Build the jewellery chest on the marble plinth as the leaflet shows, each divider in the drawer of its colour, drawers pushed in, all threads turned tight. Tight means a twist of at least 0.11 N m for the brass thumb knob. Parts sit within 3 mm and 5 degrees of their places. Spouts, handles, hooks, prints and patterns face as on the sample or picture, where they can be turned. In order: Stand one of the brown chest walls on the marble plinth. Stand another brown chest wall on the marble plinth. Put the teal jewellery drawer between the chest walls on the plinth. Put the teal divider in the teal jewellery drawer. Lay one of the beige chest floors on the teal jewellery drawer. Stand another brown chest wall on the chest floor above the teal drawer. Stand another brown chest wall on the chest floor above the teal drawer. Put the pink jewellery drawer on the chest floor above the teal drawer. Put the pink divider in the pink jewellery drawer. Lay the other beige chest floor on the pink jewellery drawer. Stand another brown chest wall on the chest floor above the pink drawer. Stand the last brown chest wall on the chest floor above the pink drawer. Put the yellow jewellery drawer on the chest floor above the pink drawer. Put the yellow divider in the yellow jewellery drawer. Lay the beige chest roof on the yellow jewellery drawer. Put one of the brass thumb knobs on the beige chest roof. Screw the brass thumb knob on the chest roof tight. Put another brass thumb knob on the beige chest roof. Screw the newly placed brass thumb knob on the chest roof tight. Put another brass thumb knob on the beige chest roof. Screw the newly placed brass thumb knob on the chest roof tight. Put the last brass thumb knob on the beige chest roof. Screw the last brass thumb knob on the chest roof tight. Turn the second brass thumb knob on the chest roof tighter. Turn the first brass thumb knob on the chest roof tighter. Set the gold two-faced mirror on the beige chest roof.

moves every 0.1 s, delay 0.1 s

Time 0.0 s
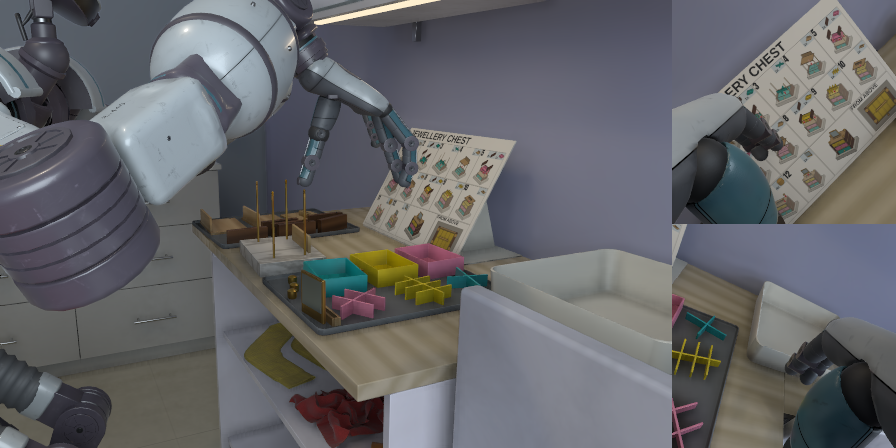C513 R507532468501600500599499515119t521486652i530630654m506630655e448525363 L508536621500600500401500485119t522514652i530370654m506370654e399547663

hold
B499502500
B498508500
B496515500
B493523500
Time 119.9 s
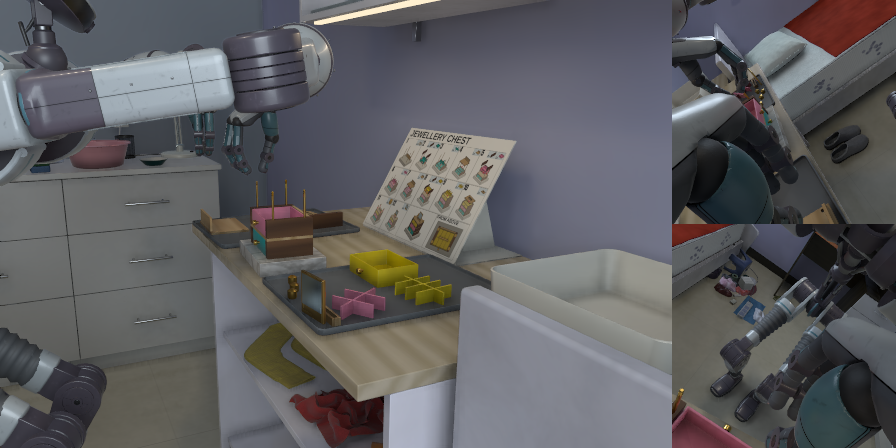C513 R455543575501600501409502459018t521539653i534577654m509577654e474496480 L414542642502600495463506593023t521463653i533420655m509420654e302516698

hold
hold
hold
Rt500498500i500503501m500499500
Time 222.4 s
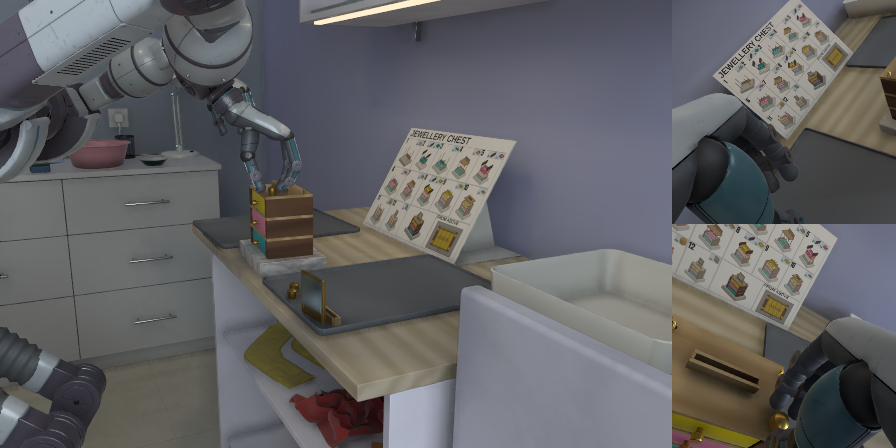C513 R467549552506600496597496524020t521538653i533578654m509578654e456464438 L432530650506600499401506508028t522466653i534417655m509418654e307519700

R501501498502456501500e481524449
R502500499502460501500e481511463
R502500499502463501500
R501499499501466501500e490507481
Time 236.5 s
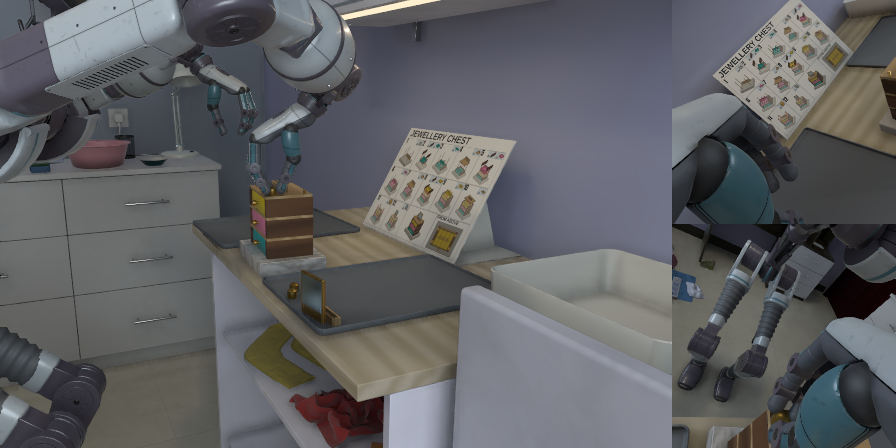C513 R469551552499600503404498527006t522546652i534573654m508571653e463472445 L432530650506600499401506508028t522466653i534417655m509418654e307518700

R498499498502561500500t501516494e468482441
R498499498502560499500e464472451
R498499499502552499500t501518494i498490497m499491496e464464466
R498499499502544499500
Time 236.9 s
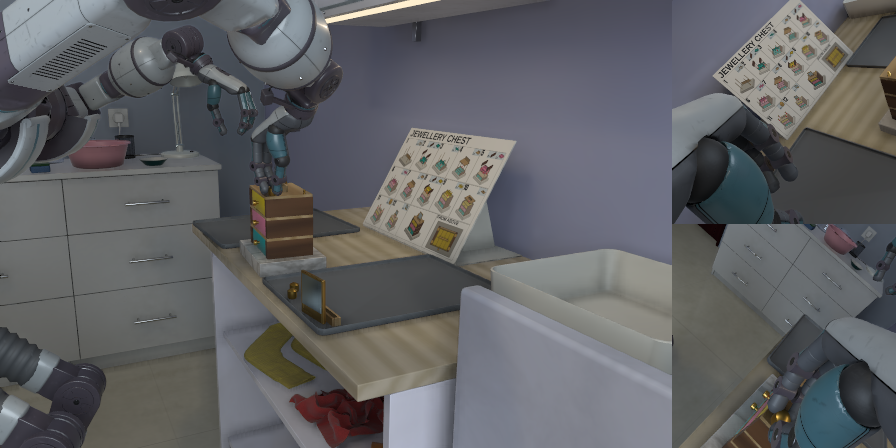C513 R469550551502600504447498585006t522546652i534573654m509571654e453466429 L432529650506600499401506508028t522466653i534417655m509418654e307518700

R499499500502537499500e471462492
R499499500501529499500e479472497
R499500500501523499500t501516494m500492497e487485496
R499500500500521500500e493496493
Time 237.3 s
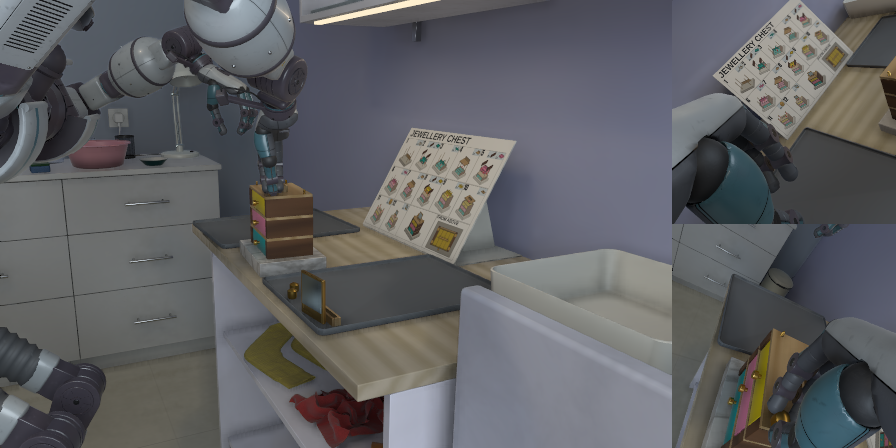C513 R468550551505600504497497600006t521546652i534572654m508571654e441450424 L432529650506600499401506508028t522466653i534417655m509418654e307518700

R499500500500520500500t501515495i498491497m500493497e496501493
R500500501500520500500t501514495e497501493
R499500501500520499500i498492497m500494497e498501496
R499500501500521499500t501513495e500502498
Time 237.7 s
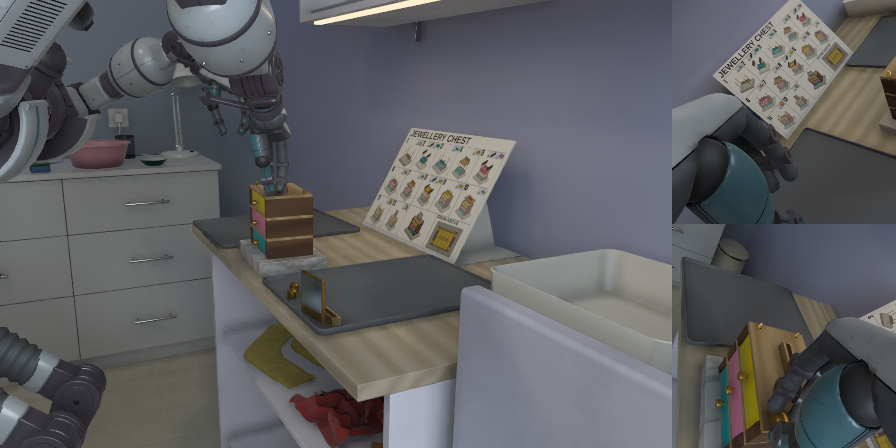C513 R468550551505600503521496598006t521545652i534572654m508571654e440450422 L432530650506600500400506508028t522466653i534417655m509418654e307518700

R499500501500523500500t501511496i499493497m500495497e504508497
R499500501500525500500t501514495i499492497m500494497e509516496
R500500501500526500500t502517494i498491497m500492496e514523497
R499500501500532499500t502518494e522532503
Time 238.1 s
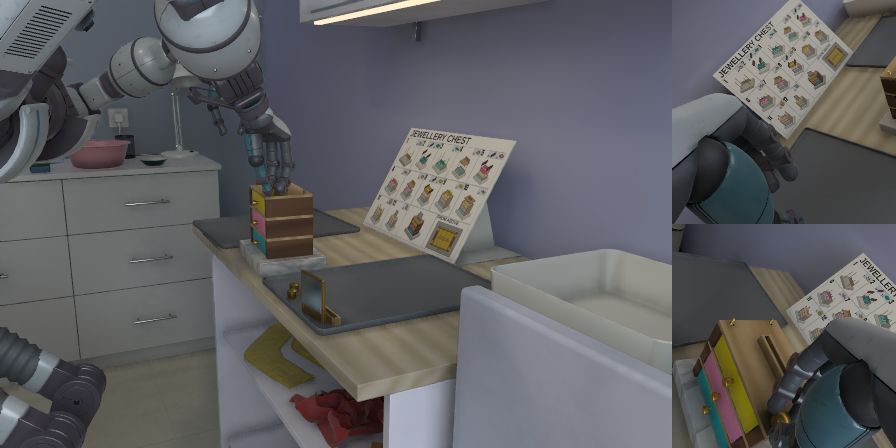C513 R467550551506600501551496586006t520545652i534571654m508571654e441454421 L432530650506600500400506508028t522466653i534417655m509418654e307518700

R499500501500540499500e528530516
R500500502500547500500
R500499503500550500500i498490496
R500499503499553499500t502517494e518476569
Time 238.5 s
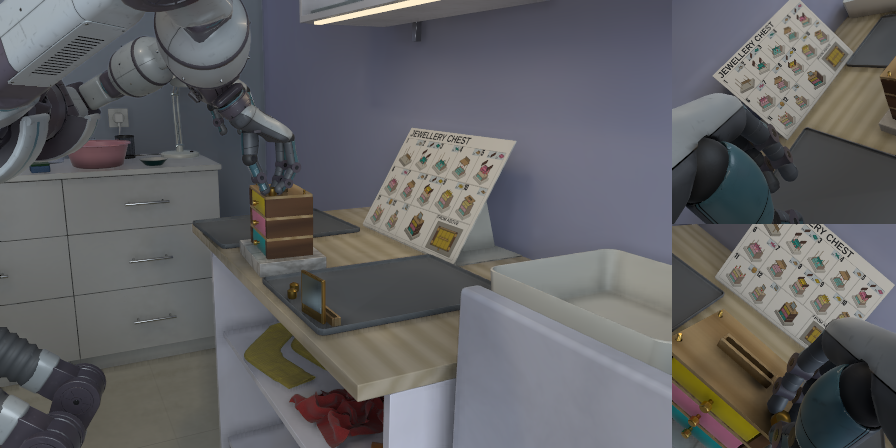C513 R467550552505600499590496544006t521545652i534572654m508571653e451463427 L432529649506600500400506508028t522466653i534417655m509418654e307518700

R501500502498557499500e515473578
R501499502498560500500
R501499502498561500500e511488574
R502500502498560500500t503517494i498492497
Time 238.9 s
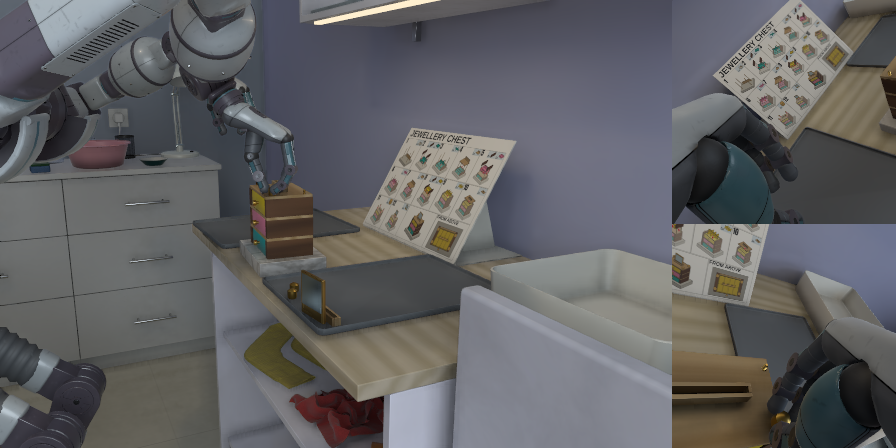C513 R467550553502600498594497466006t520545652i534571654m508571653e457456454 L432530650506600500400506508028t522466653i534417655m509418654e307518700

R501499502497551500500e501490552
R501499501498540501500e497491538
R501499501498527501500
R501499500499518501500
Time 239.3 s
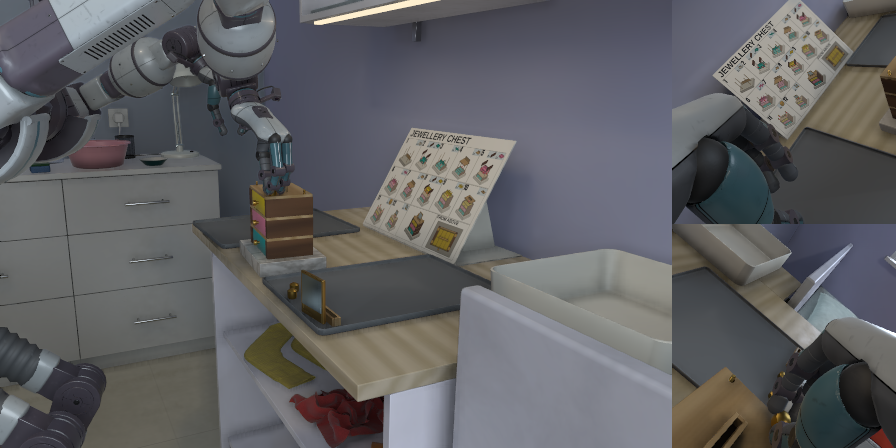C513 R467551553500600496553497415006t521545652i534571654m508571653e459453474 L432530650506600500400506508028t522466653i534417655m509418654e307518700

R500499500499509501500
R500499500
hold
hold
